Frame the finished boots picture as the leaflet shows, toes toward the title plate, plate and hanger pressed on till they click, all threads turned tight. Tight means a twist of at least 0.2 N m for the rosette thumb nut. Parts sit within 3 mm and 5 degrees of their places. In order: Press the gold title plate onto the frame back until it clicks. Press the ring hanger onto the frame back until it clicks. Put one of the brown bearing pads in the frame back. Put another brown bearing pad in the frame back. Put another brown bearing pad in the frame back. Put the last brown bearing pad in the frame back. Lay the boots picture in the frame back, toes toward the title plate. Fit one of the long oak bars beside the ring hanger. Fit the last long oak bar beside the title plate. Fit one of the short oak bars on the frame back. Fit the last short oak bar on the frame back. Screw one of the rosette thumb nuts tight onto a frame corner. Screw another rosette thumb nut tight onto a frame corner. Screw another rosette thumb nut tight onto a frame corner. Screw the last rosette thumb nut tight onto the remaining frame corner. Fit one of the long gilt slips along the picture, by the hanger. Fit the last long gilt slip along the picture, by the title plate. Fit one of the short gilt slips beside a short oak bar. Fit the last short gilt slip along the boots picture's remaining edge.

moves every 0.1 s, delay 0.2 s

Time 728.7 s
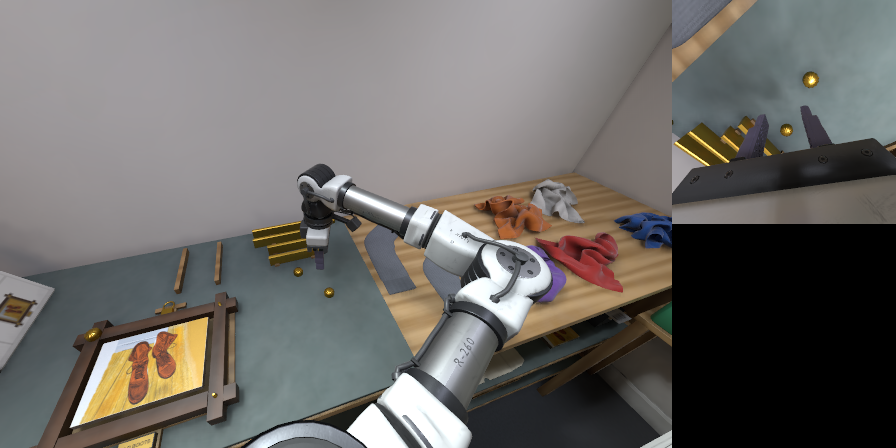C539 R489625365499600500494500400046e559573308

B502469500
B502472500
B502475500
B501477500
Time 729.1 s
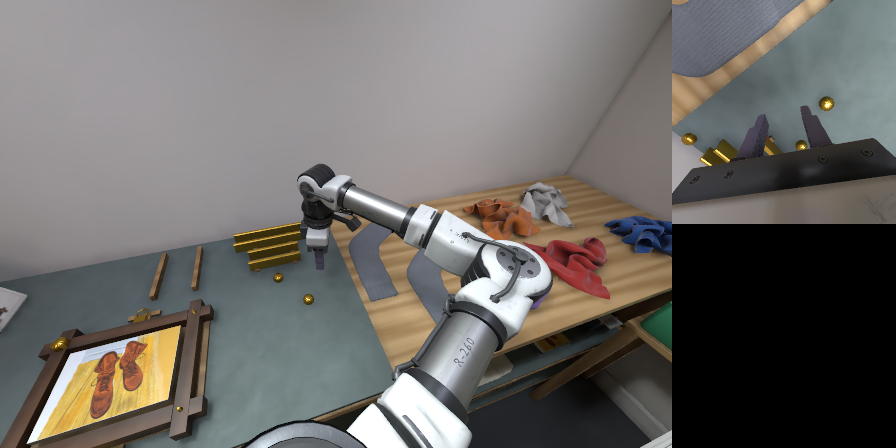C539 R489625365499600500494500400046e561573308

B501479500
B501481500
B501484500
B501488500
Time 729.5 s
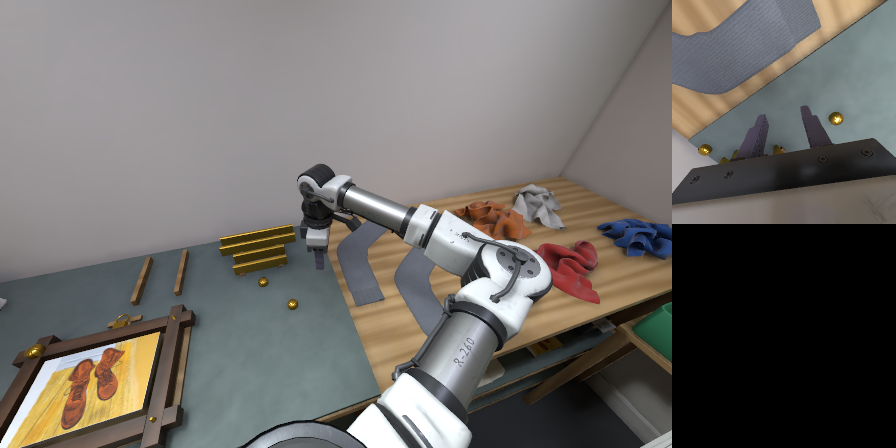C539 R489625365499600500494500400046e559573308

B501491500
B501493500
hold
hold
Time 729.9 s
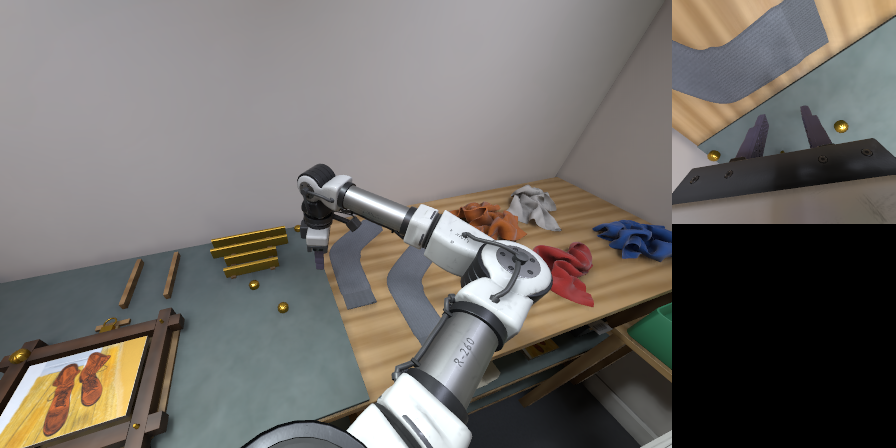C539 R489625365499600500494500400046e559573308

hold
R498500503500492500500
R497501507500482500500
R494502511500471500500
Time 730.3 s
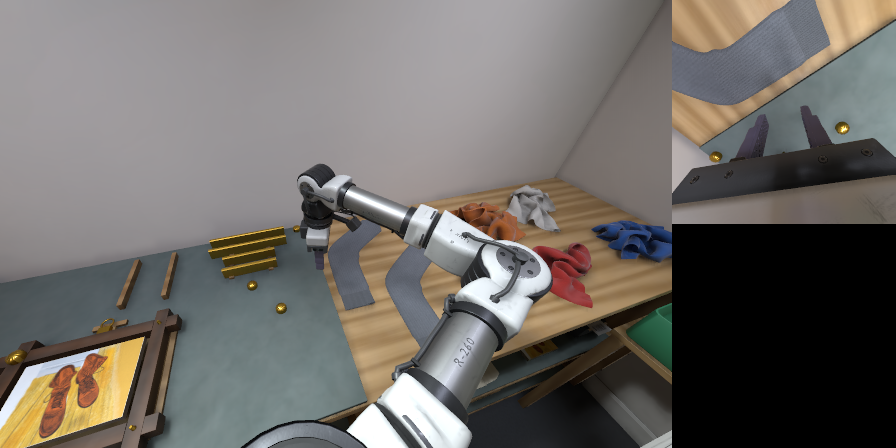C539 R489625365500600500494500400046e559573308

R492502514500463500500
R491502515500459500500
R491502516500458500500
R492502516500458500500
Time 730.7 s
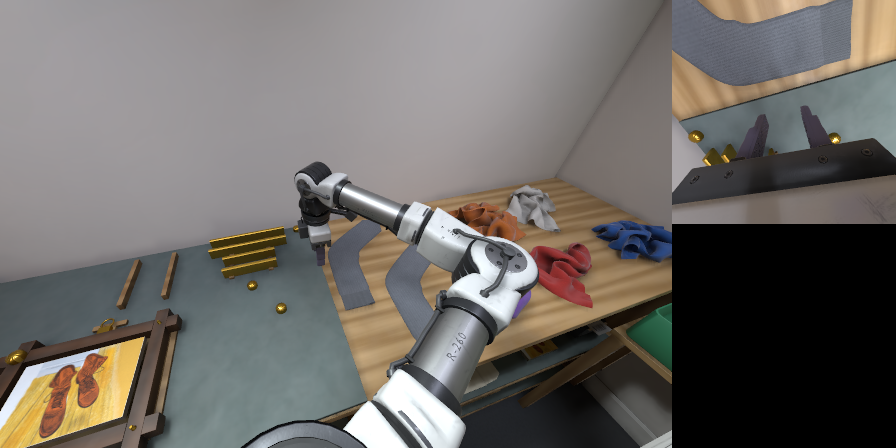C539 R487625369500600500531500405046e556574311

R492502516500458501500
R492502516500458501500
R492502516501458500500e489506509
R491502515501458500500
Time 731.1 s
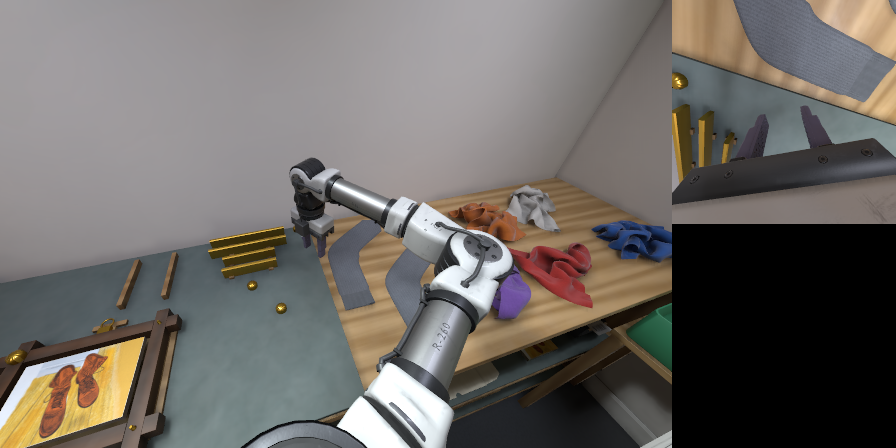C539 R483626375500600499580500440046e551575316

R491502515500458500500
R492503515500458500500
R492502516500458500500
R492502516500458501500
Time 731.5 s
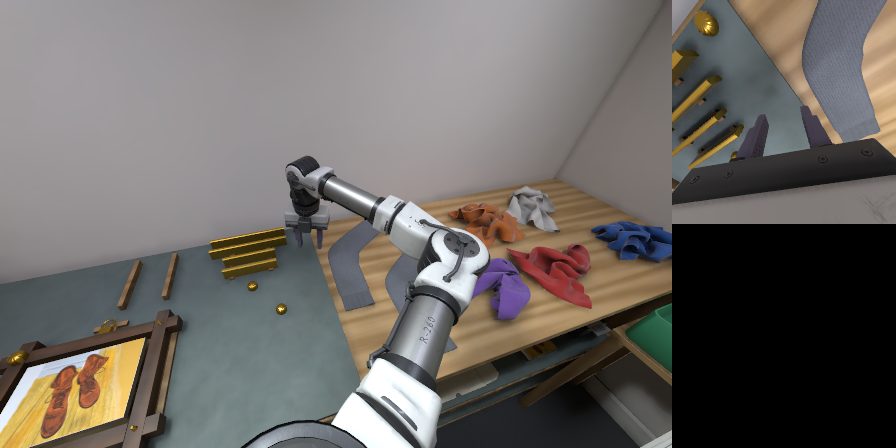C539 R480628382500600500600500496046e545577320

R491502516500458501500
R491502515500458500500
R491502515501458500500
R492502516501458500500e486504507
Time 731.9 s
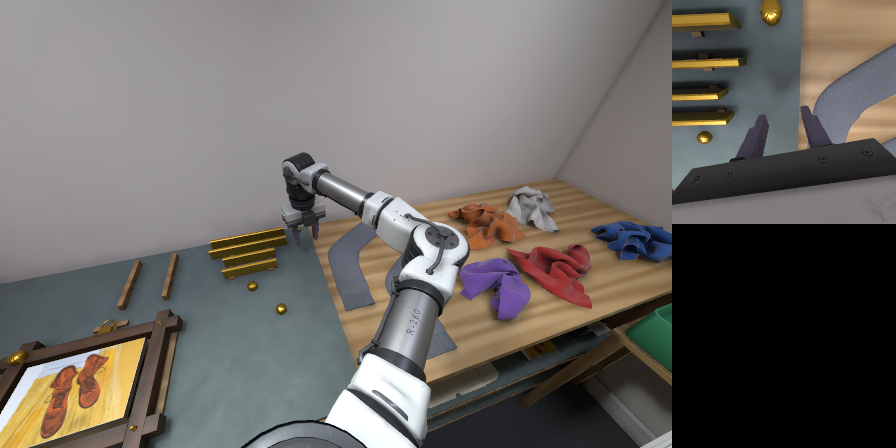C539 R476628388499600499584501554046e539578324

R492502516500459501500
R492502516500459500500
R491502516500458500500
R491502515500458500500
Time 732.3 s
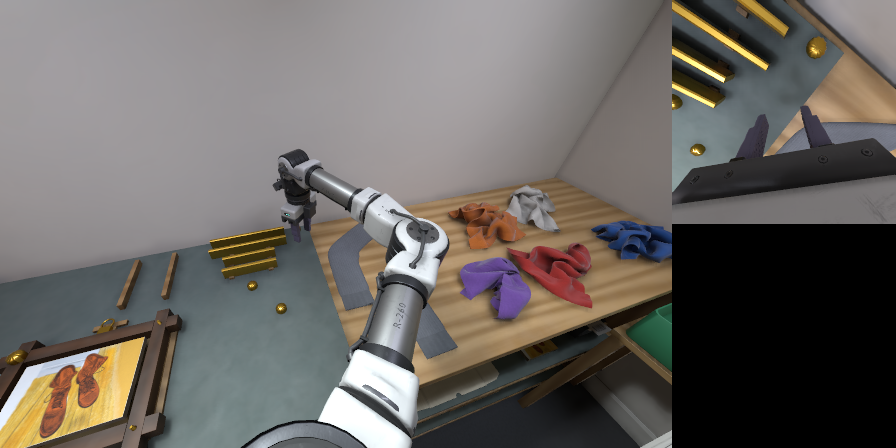C539 R473629395499600500539500592046e532578327

R492502515500458500500
R492502516500458500500
R491502516500458501500
R491502516500458501500
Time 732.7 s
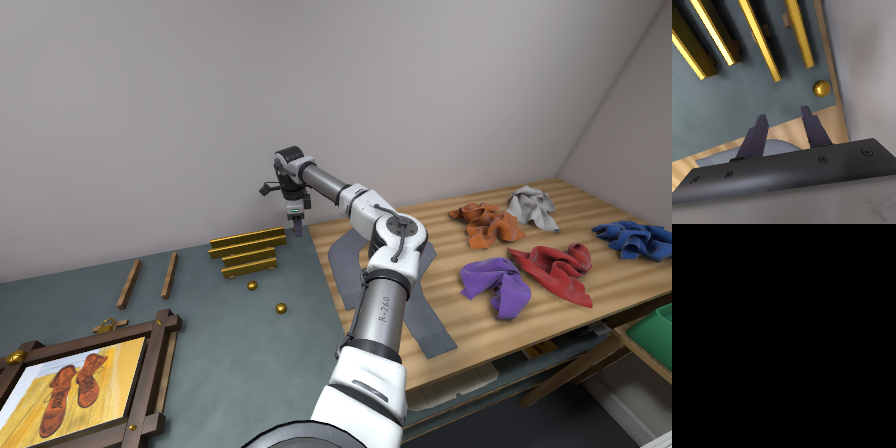C539 R469629401500600500480500598046e525578330

R492502516500458500500
R492502515500458500500
R492502515500459500500
R493502512501466500500
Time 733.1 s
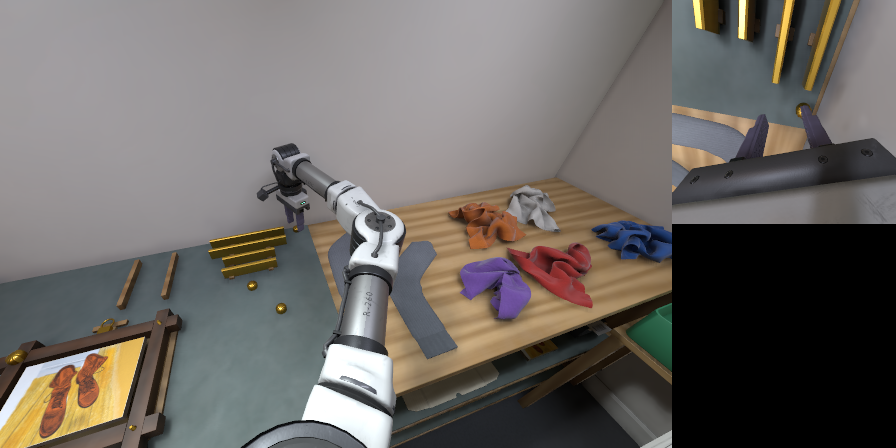C539 R465630408499600499427500569046e516578333

R495501509501475500500
R498500505500487500500
R499500502
hold
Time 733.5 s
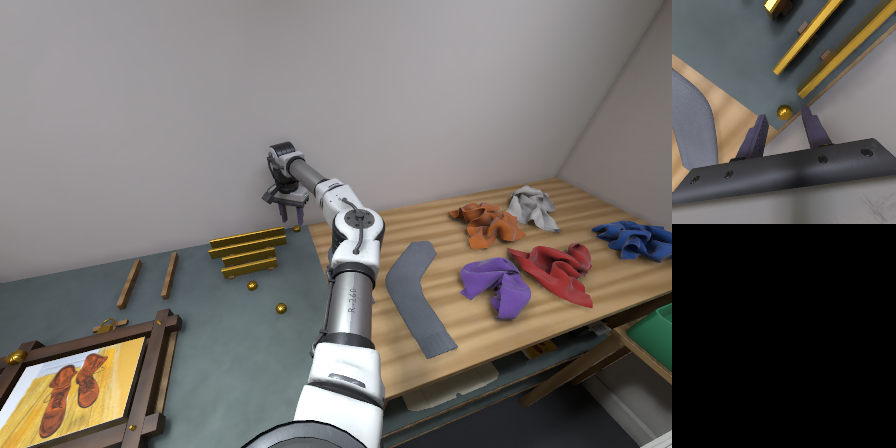C539 R463631413500600500404500527046e508578335

hold
R501503502501494500492
R503507504503488500500
R504511505504483500500
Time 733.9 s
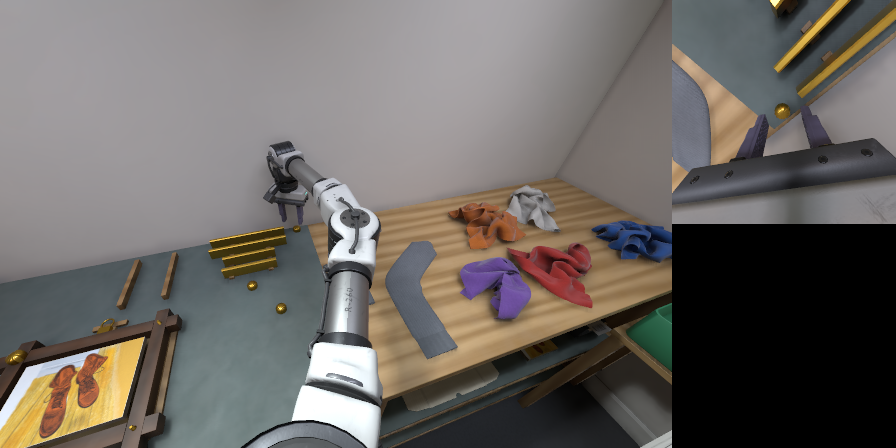C539 R462631414500600500403500523046e507578335

R505514506504481499500
R503517504503487499500
R501517501501495500500
R500514500
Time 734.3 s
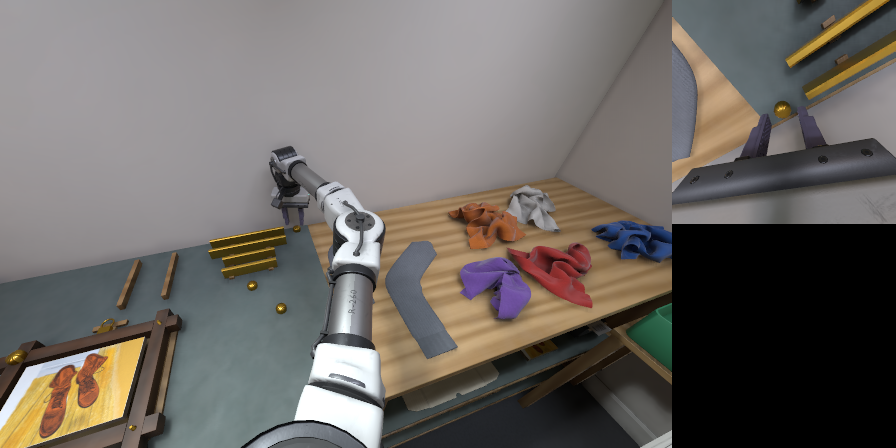C539 R464635416500600505400500501038e509579335

R500510500
R500505500
hold
R500500500
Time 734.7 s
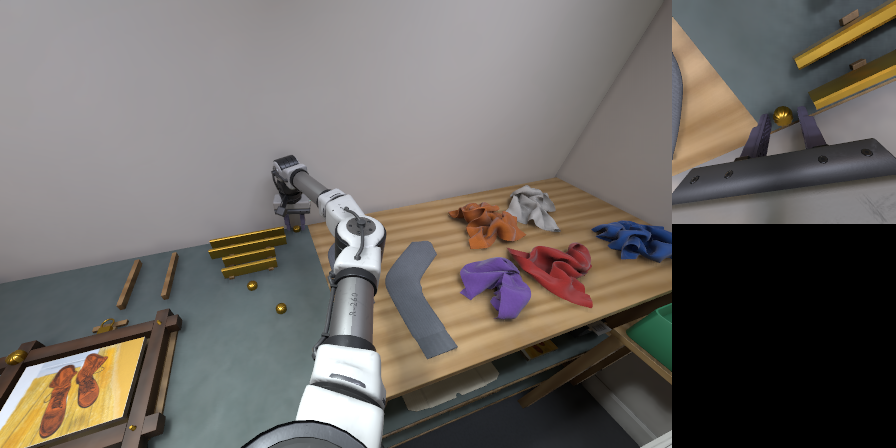C539 R464641416500600505400500497038e510582335

hold
R500500500500500500462
hold
hold
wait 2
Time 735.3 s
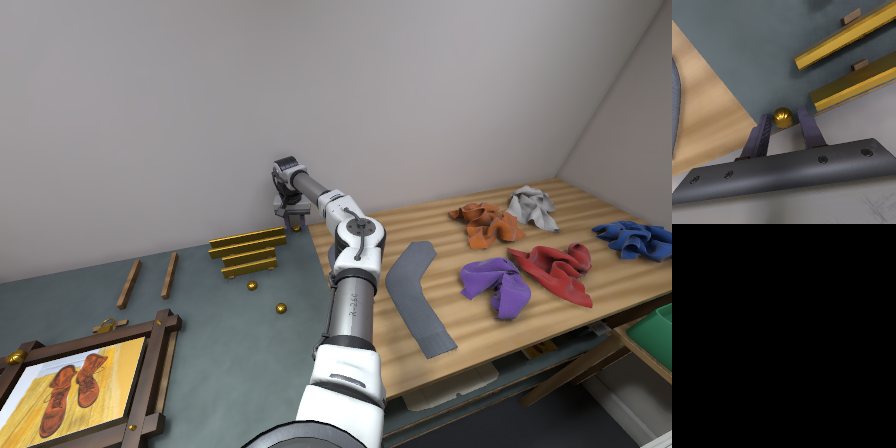C539 R464642416500600506400500497033e510583335

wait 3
R499492500
R498482499
R495471493
R490466485500498500500
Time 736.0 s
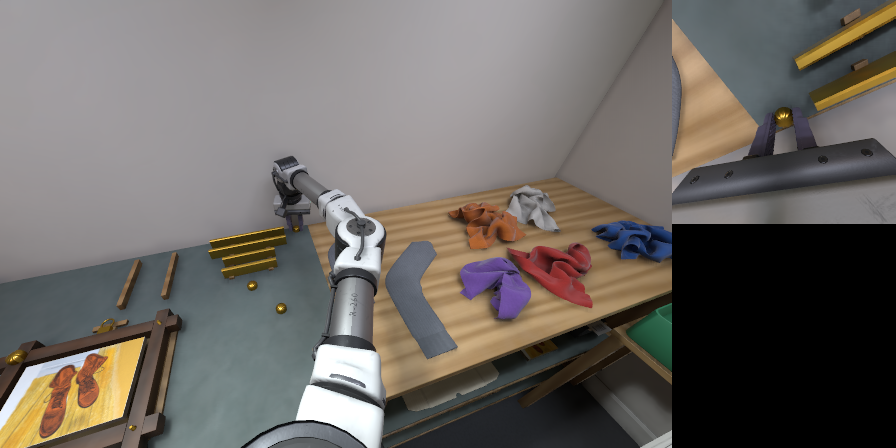C539 R464641416500600505400500497025e510582335

R480470474500490500500
R471478463499481500500e512492497
R466488457499477500500e513499496
R465494454499478500500
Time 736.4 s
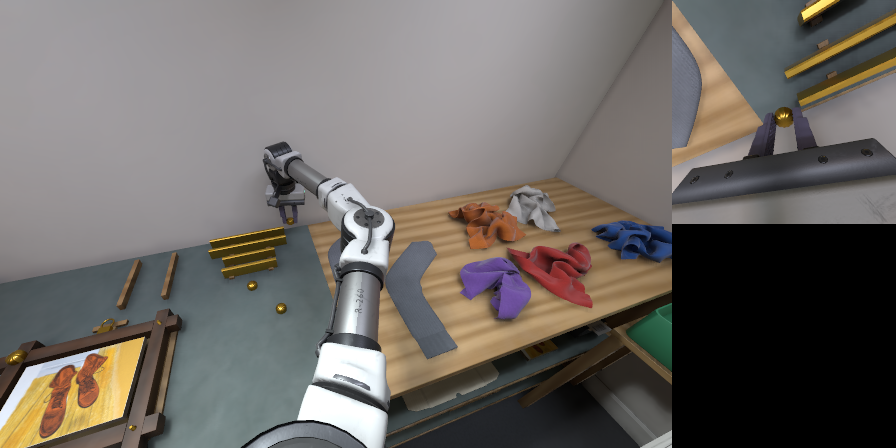C539 R459628410499600506400500491025e513576334

R464498453499479500500
R464499453499479500500
R464499453499479501500
R464499453499480501500
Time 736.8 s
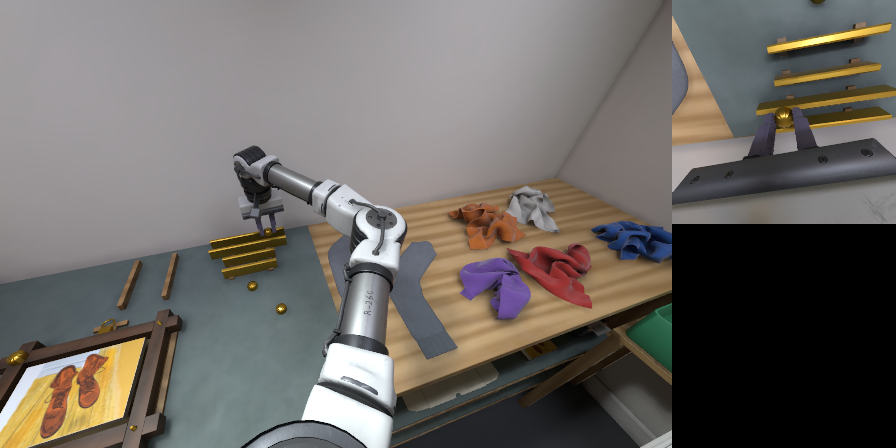C539 R447625394498600506407500464025e517576333

R464499453499480500500
R463499453500479500500
R464499453500479500500
R464499454499480500500
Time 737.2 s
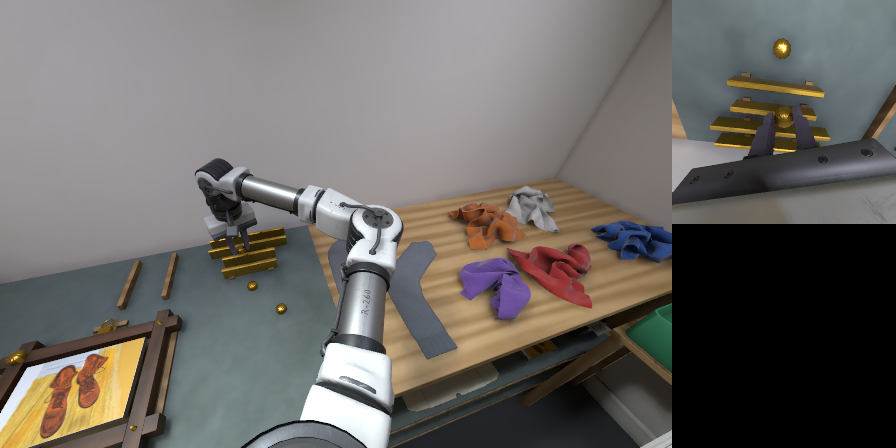C539 R430625372497600504424500435025e515575333

R464499454499480500500
R464499453499480500500
R465499453500479500500e471504503
R465499454500479500500e469503502
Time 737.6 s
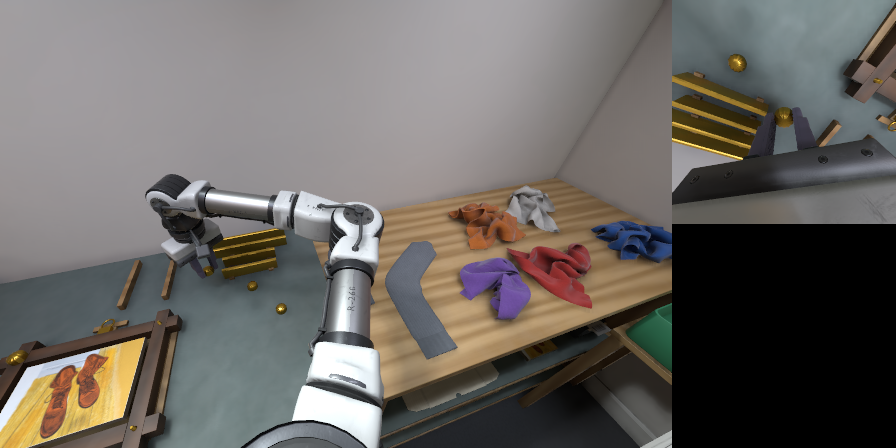C539 R415624352496600503446500416025e506575335

R467501457500479500500
R471502462500482500500
R480506473499489501500
R489509485499496501500
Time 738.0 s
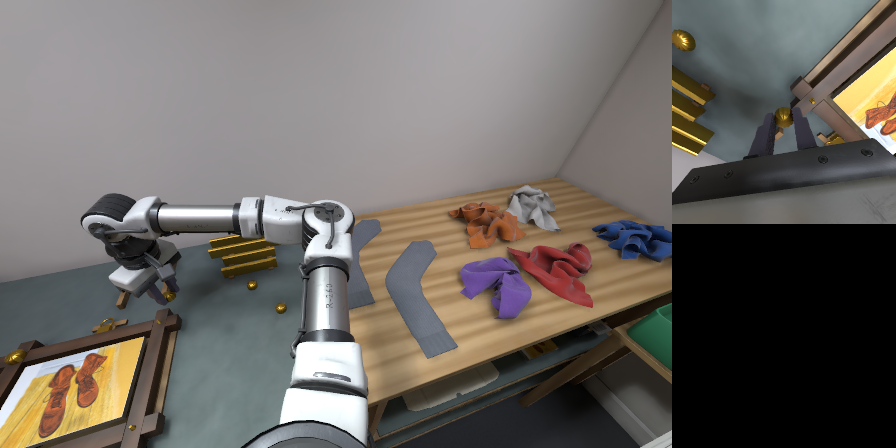C539 R402623335495600502470500405025e493575336

R496507495
R499502499500500500500
hold
hold
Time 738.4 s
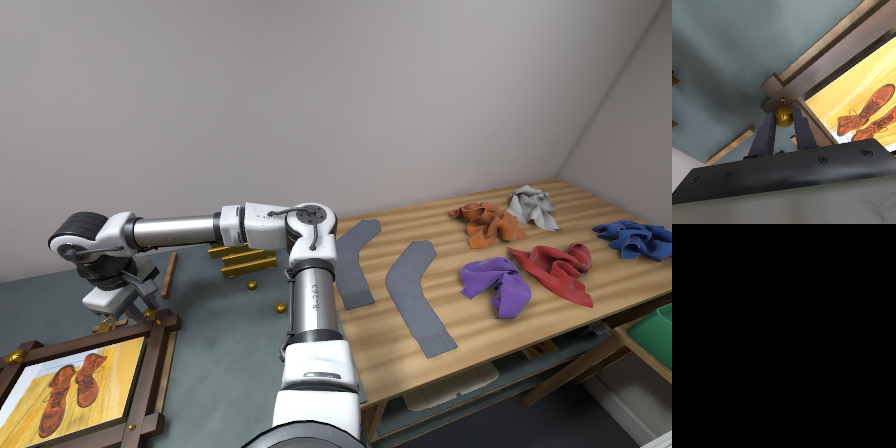C539 R395626325495600501483500401025e488576336

hold
R501501500
R503502500
R504503499
R505503499
R505503498
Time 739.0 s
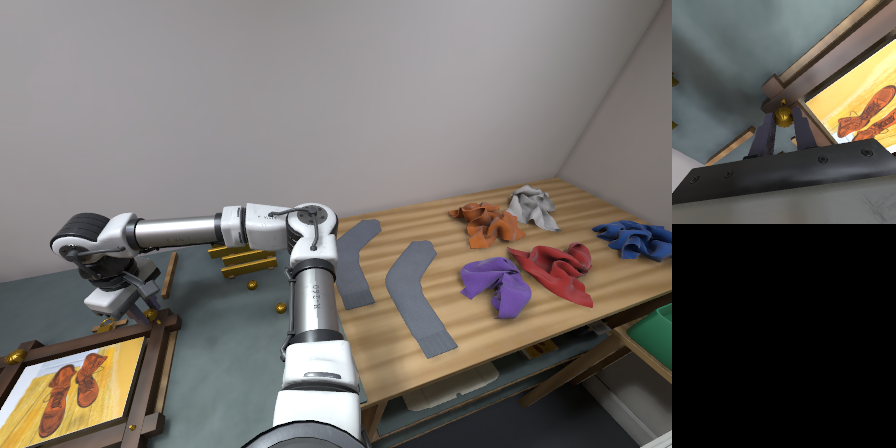C539 R395627325495600501483500401025e488576336

R505503498
R504503499
R503504499
R502505499
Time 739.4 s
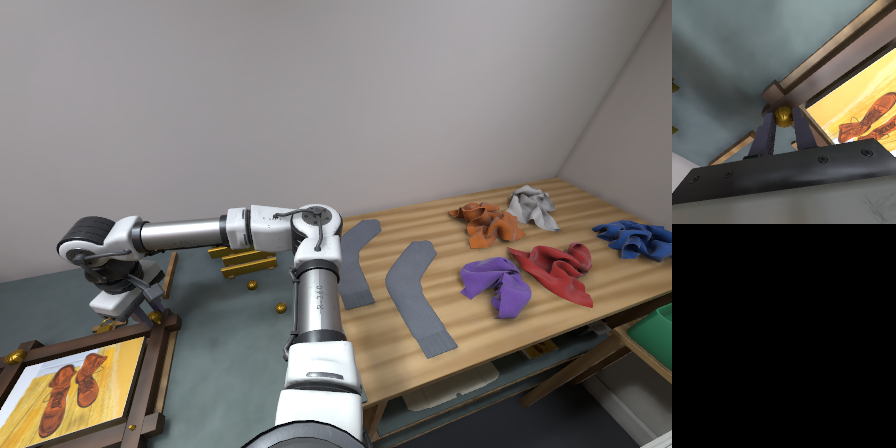C539 R397628325495600501483500401025e490577336

R501505500
R500505500
R500505500
R500504500
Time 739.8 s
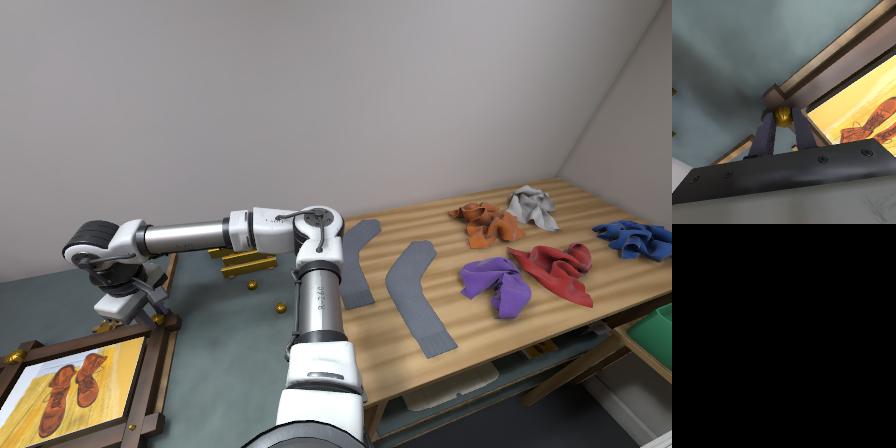C539 R398630325495600501483500401025e491578336

hold
R500502501
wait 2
R500502501501514500500
R500502501501528500500
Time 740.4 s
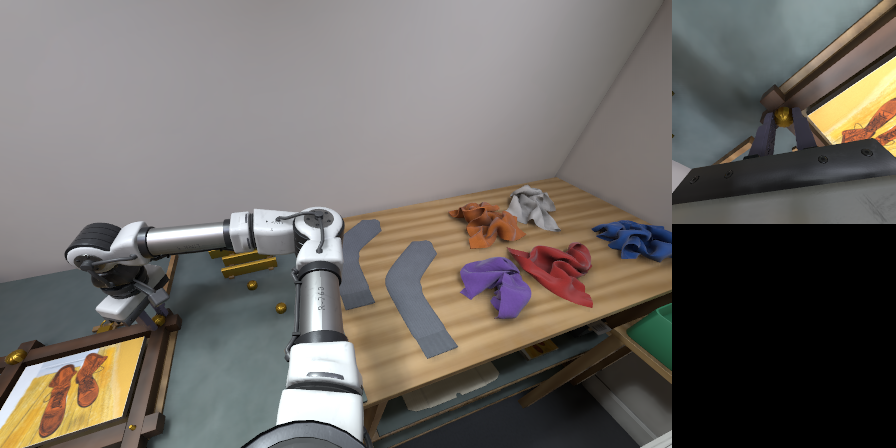C539 R398631325495600501483500401024e491579336

R500502501501536500500
R500502501500537500500
R500502501500537500500e498500500
R500502501501537500500
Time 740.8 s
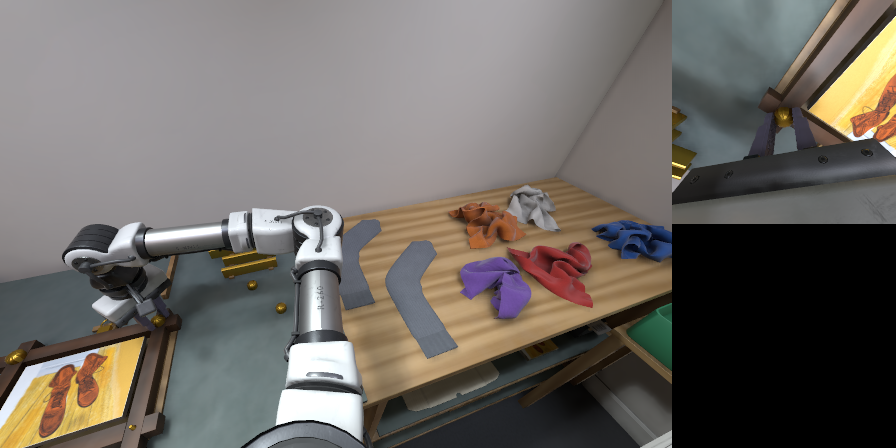C539 R398631325495600503453500412024e490578336

R500502501501537500500
R501502501501534500516
R501502501500522499500
R501502501500509499500
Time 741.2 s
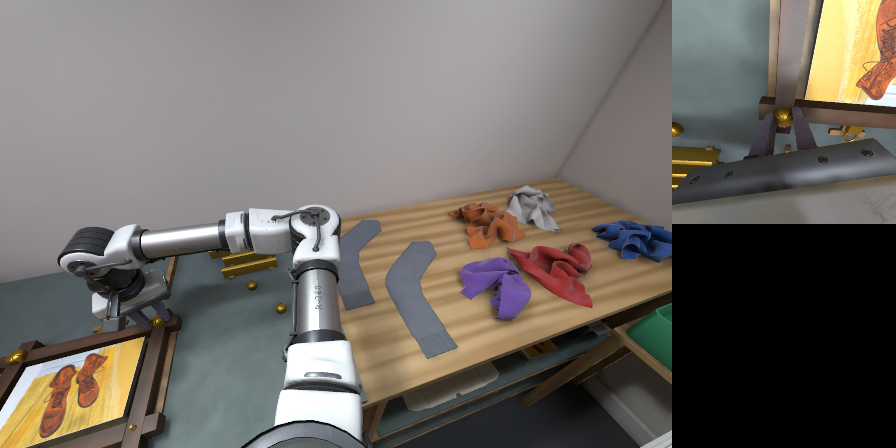C539 R398632325497600505415500447024e489577336

hold
hold
hold
R500500500500499500500
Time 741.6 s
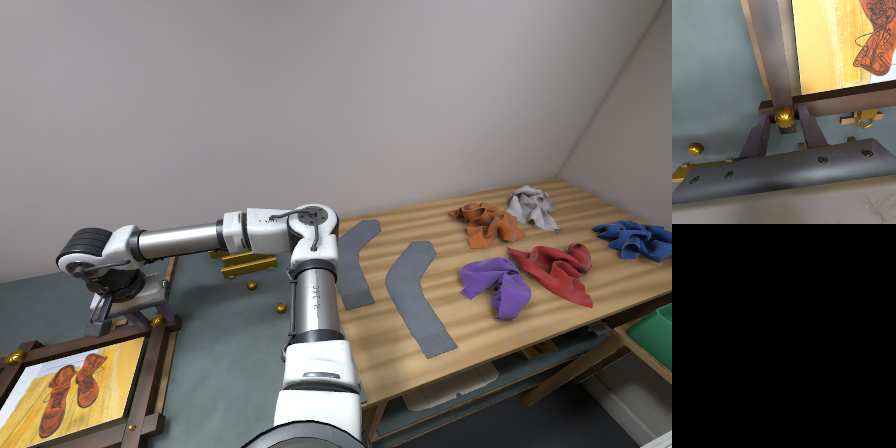C539 R398632325498600505406500465040e489577336

R500500500500494500500
R500500500499488500500
R499500500499480500500
R499500500499474499500e499504500
R500500499499472499500
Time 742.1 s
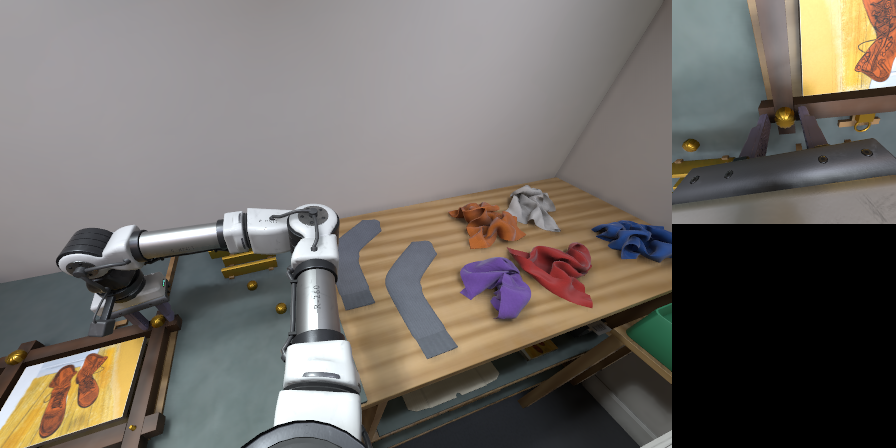C539 R398632325498600504410500457040e489577336

R500500499498471499500
R500500500499471499500
R500501500499471499500
R500501500499471498500
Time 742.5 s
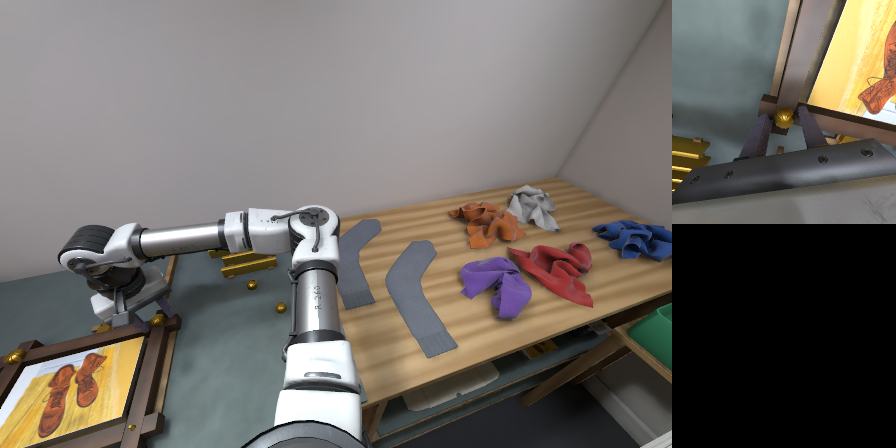C539 R398632324498600502433500426040e489578336

R500500500499472498500
R500500500500477499500
R500500500500483499460
R500500500500491500500
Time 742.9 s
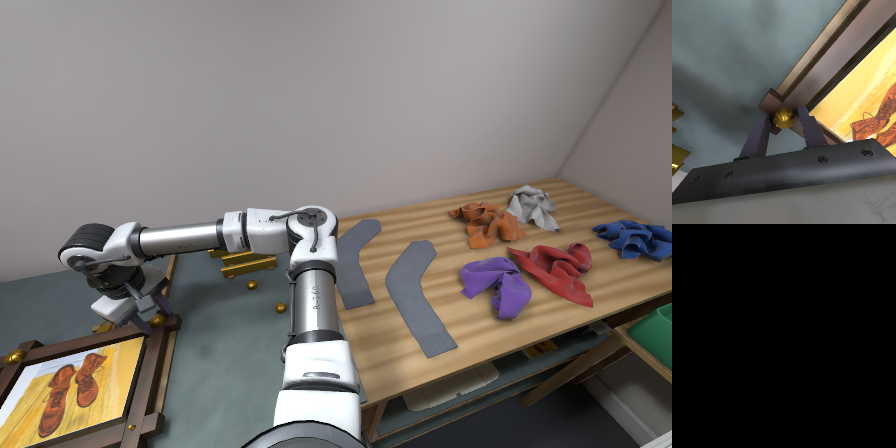C539 R398632324500600500469500405040e488578336

hold
R500500500500500500500
hold
hold
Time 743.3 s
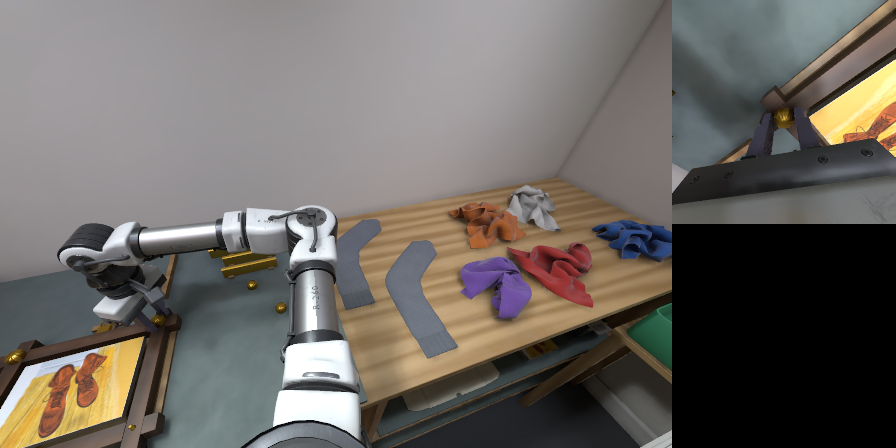C539 R398632324500600500484500401026e488578336

hold
hold
R500500500500524500500
R500500500500549500500e499501500
R500500500500560500500
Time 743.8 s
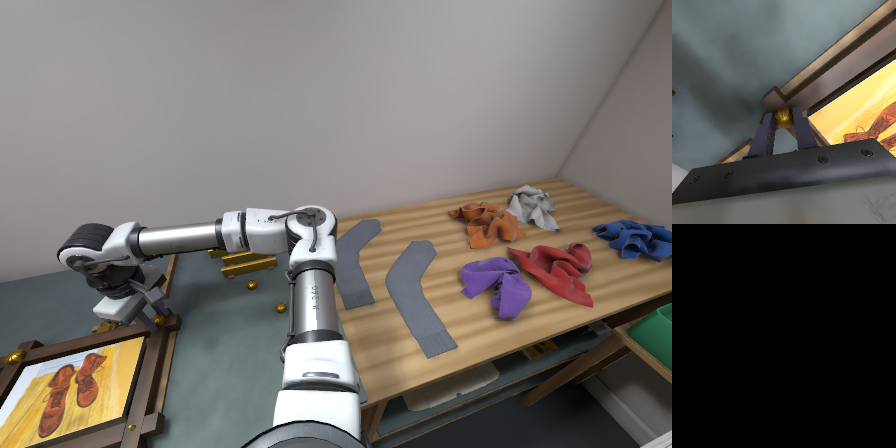C539 R398632324500600500482500402026e488578336

R500500500501561500500
R500500500501561500500
R500500501501561500500
R500500501501561500500
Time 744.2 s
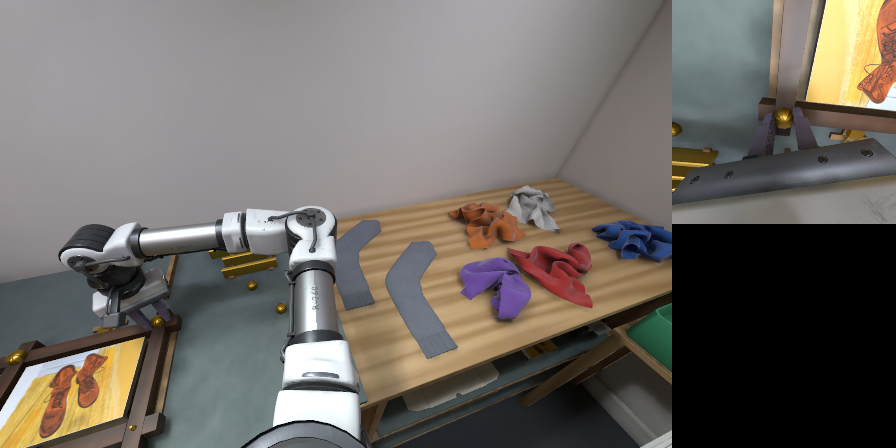C539 R398632324500600500414500449026e488578336

R500500501501561500500e500499500
R501500501501561500500
R501500501501561500500
R501500501501561499500
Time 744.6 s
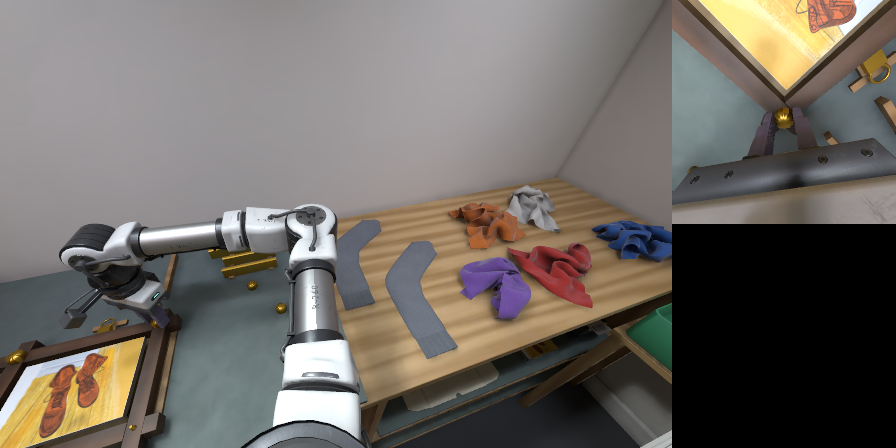C539 R398632324500600499406500534026e488577336

R501500500501561499500
R501500500501561499500e500498500
R501500500501561499500
R501500500501561499500
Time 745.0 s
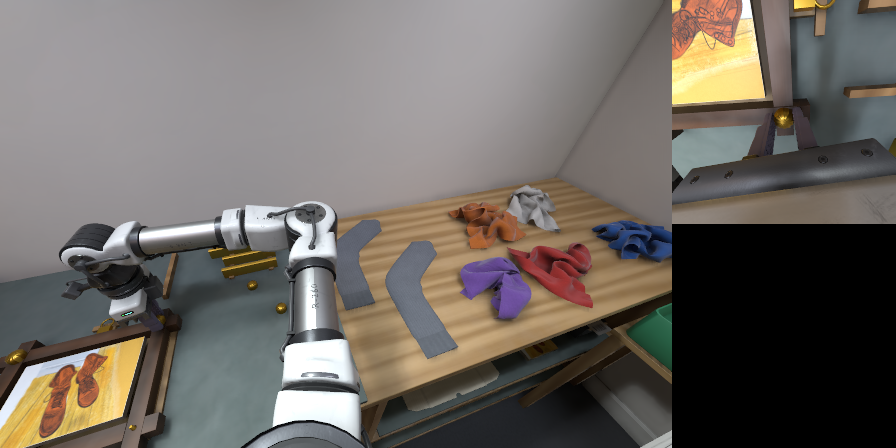C539 R398632324500600500466500594026e488575336

R501500500501561499500
R501500500501561500500
R501500500501561499500
R501500500501560499500e499498500
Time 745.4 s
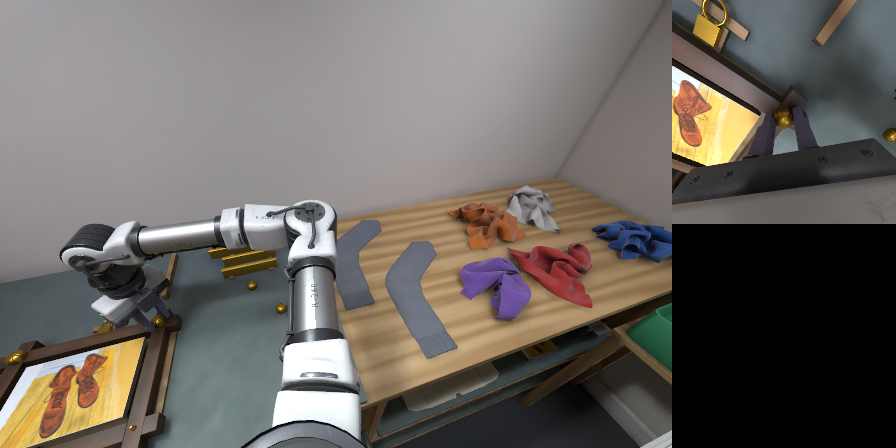C539 R398633325500600499551501586026e488574336

R501500500501560499500
R501500500501561499500
R501500500501561499500
R501500500501561499500
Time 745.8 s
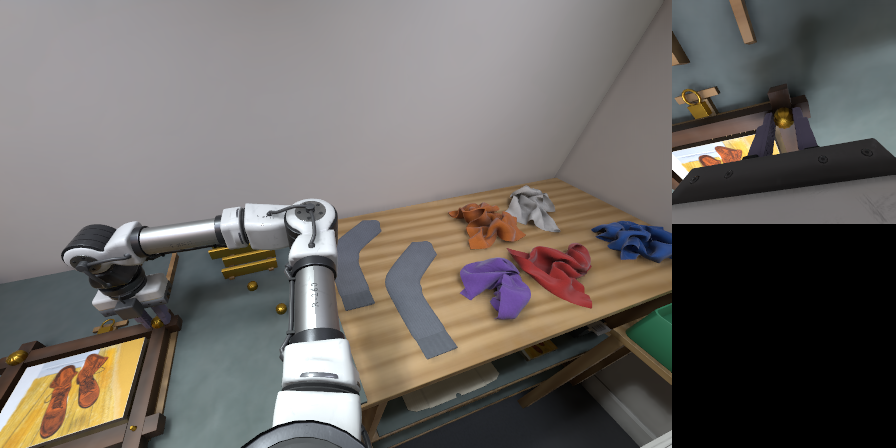C539 R398633325499600499599501517026e488574336

R501500500501561499500
R501500500501561499500
R501500500500557499500
R500500500500537499500
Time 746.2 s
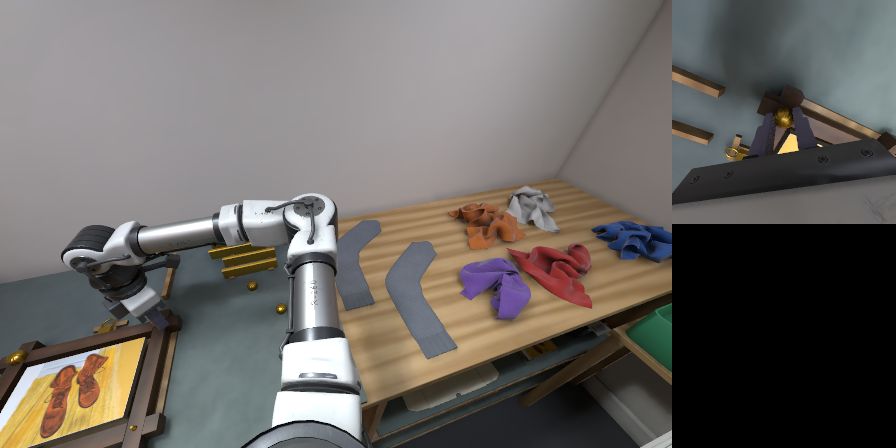C539 R398633325499600500576501435026e488571335

hold
hold
R500500500500500500500
hold
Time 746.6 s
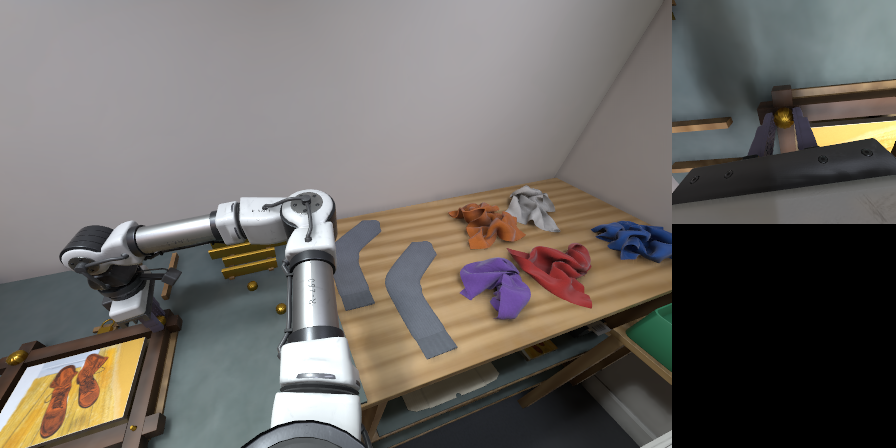C539 R398633325500600500541500409026e488569335

hold
R500500500500500500510
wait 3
R500500500500496500500
R500500500500475500500e501507501
R500500500499452500500
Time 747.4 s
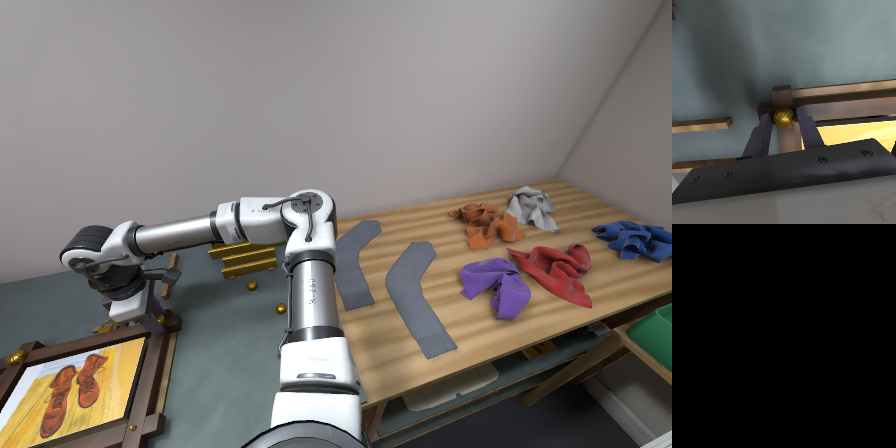C539 R398633325500600500541500409036e488569335

R500500500499440499500
R500500500500438500500
R500500500500438500500
R500500500499438500500
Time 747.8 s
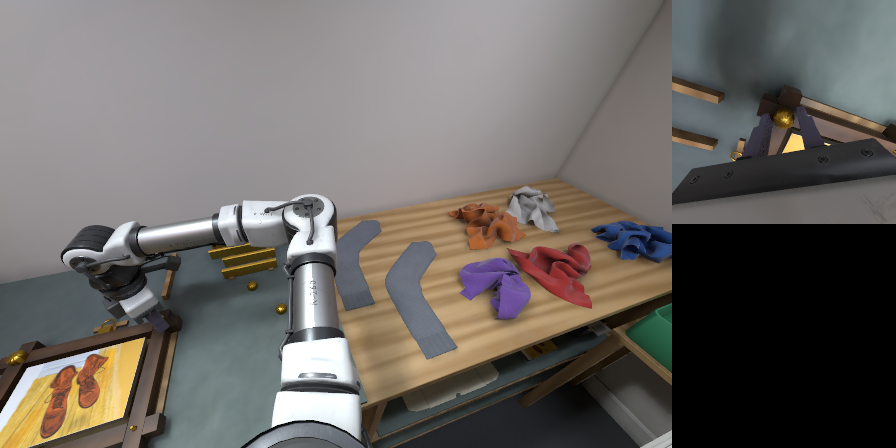C539 R398633325500600500584500445036e488571335

R500500500499438500500e499506500
R500500500500437500500
R500500500500437500500
R500499500500437500500
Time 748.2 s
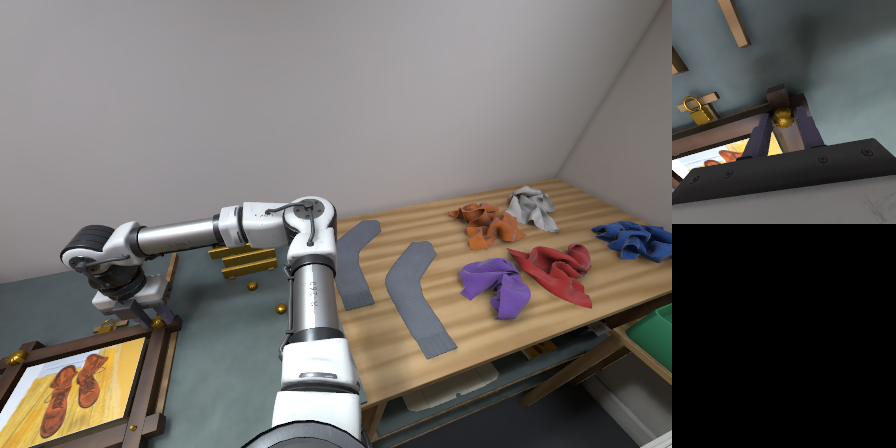C539 R398633325500600500595500531036e488573336

R500500500499438500500e501508501
R500500500499438499500
R500501500500438499500
R500501500500437500500
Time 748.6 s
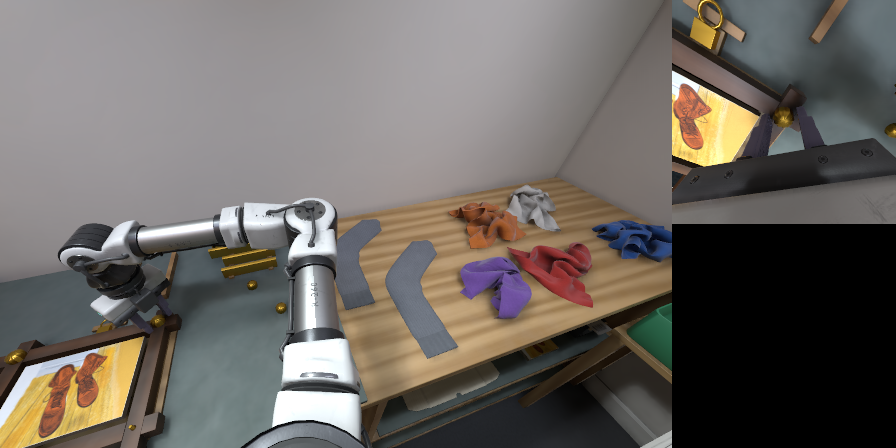C539 R398632325500600500534500594036e488575336

R500500500499437500500
R500499500499438500500e499506500
R500500500499438500500
R500500500499437500500
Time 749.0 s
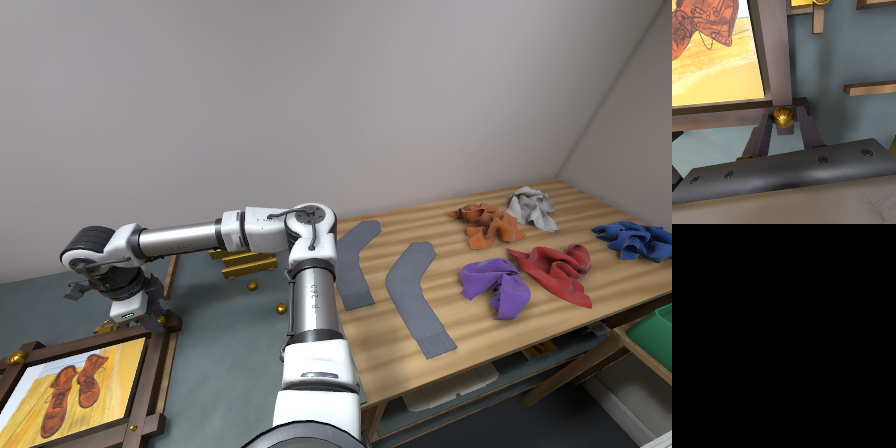C539 R398633325500600500448500585036e488576336

R500500500499437500500
R500500500500438500500
R500500500500438500500
R500500500500438500500
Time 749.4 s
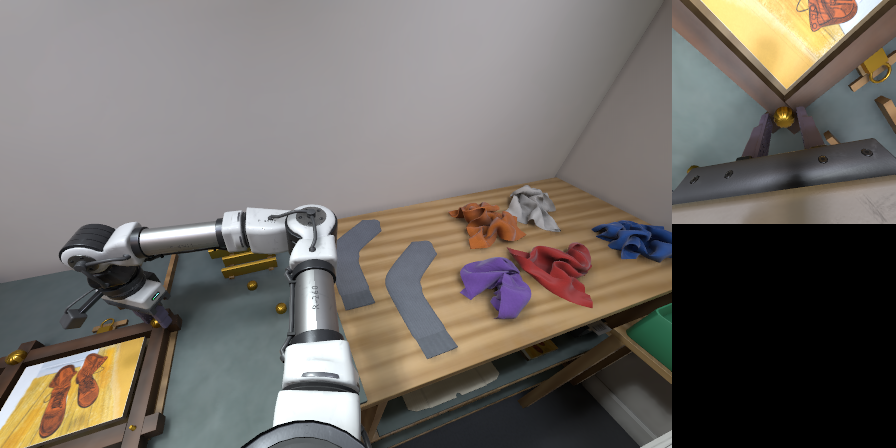C539 R398632325500600500401500512036e488577336

R500500500499437499500e498505500
R500500500499437499500
R500500500499438500500
R500500500500442500464
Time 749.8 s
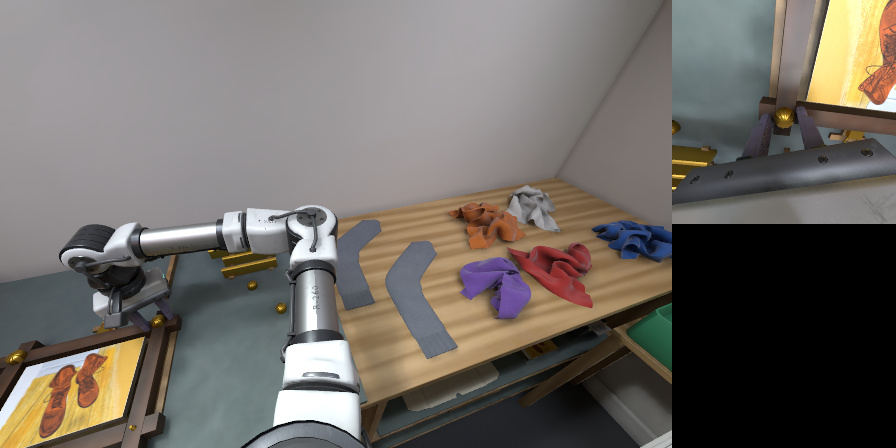C539 R398632325500600500421500439036e488578336

R500500500500462500500
hold
R500500500500498500500
R500500500500504500500
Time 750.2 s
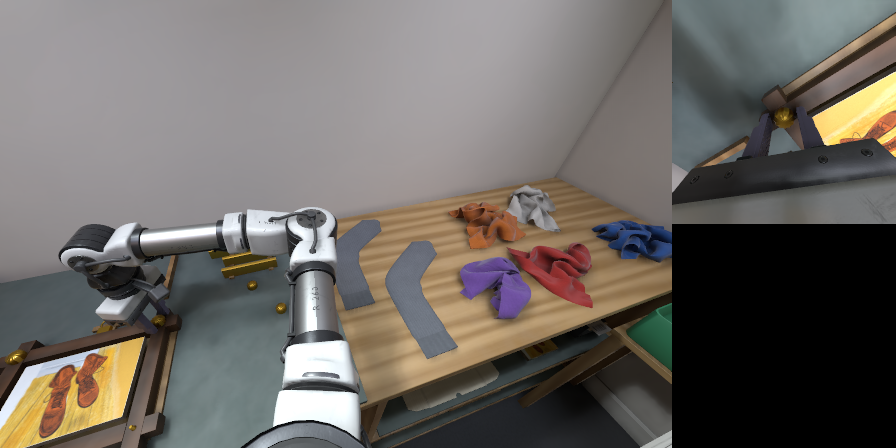C539 R398632325500600500497500400029e488578336

R500500500500525500500
R500500500501548500500
R500500500501560500500
R500500500501562500500e499502500
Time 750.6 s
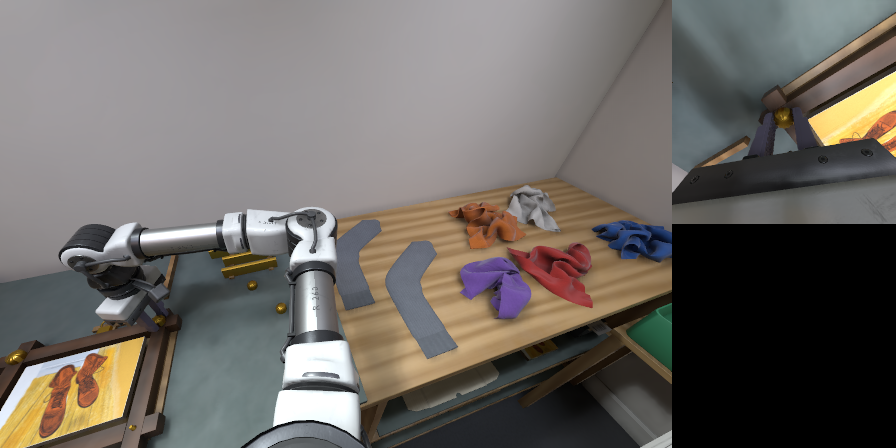C539 R398632325500600500486500401025e488578336

R500500500501563500500
R500500500501563500500
R500500500501562500500
R500500500501562500500
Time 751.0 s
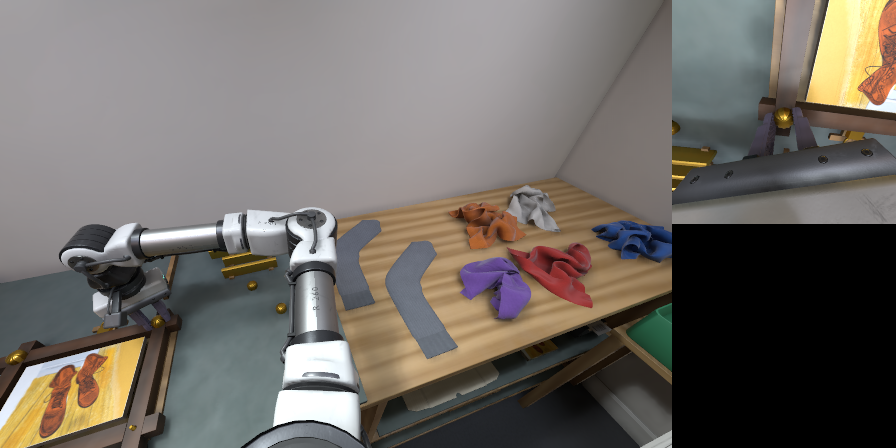C539 R398633324500600500415500448025e488579336

R501500500501563500500
R501500500501563500500
R501500500501563500500
R501500500501562500500
